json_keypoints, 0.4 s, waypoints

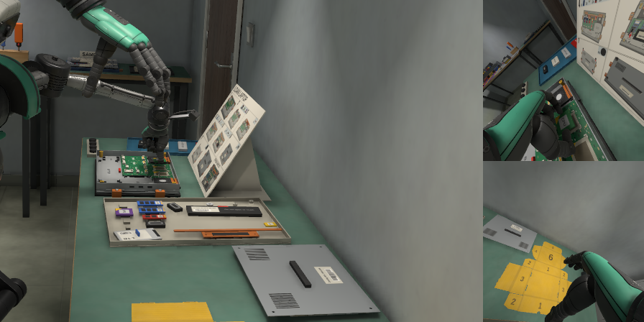R 438 -195 444, 0 0 -100, 100 0 0, 96, tips 15 -12 123, 21 106 124, 4 106 125, -13 107 122, -28 104 102. L 330 784 46, -1 0 -100, 26 -97 0, 20, tips 17 -22 107, 17 -70 108, 6 -45 64, -10 -42 58, -21 -41 52. Base. Camera 681 -1266 658, -5 96 -27, 99 7 8
{"right": {"points": [437.9, -195.1, 563.8, 380.0, -195.2, 443.8, 496.0, -195.2, 443.8], "thumb": [15.0, -12.0, 123.1], "index": [21.1, 105.6, 124.2], "middle": [3.9, 106.3, 125.3], "ring": [-12.5, 106.7, 121.6], "little": [-28.1, 104.4, 102.2]}, "left": {"points": [331.1, 784.7, 166.3, 335.4, 764.7, 46.3, 325.0, 803.5, 46.2], "thumb": [17.3, -22.1, 106.7], "index": [16.8, -69.8, 108.3], "middle": [6.5, -44.9, 63.9], "ring": [-9.8, -42.1, 57.7], "little": [-21.4, -41.4, 52.2]}, "base": [0.0, 0.0, 0.000]}

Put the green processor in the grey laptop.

{"right": {"points": [437.8, -195.5, 563.4, 379.7, -195.5, 443.4, 495.7, -195.4, 443.4]}, "left": {"points": [331.5, 784.1, 161.8, 334.1, 772.3, 41.8, 327.6, 796.3, 41.8], "thumb": [15.3, -24.1, 105.7], "index": [17.8, -63.8, 105.3], "middle": [6.4, -44.8, 64.5], "ring": [-9.9, -42.2, 57.5], "little": [-21.1, -41.1, 52.7]}, "base": [0.1, -0.3, 0.000]}
